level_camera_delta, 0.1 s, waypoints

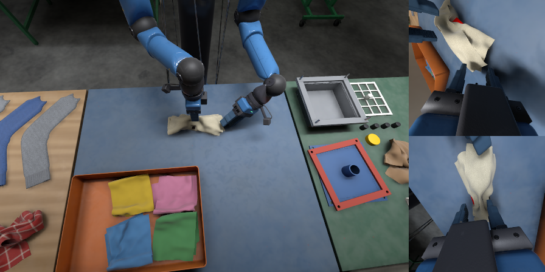R -1 621 358, 7 100 0, 1 0 -100, 45. L 133 664 339, -61 73 -29, 67 68 31, 48. Base. Camera 704, 5 92 39, 100 -6 0

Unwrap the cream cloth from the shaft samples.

R500501501 L492502496501500498499 B500500500
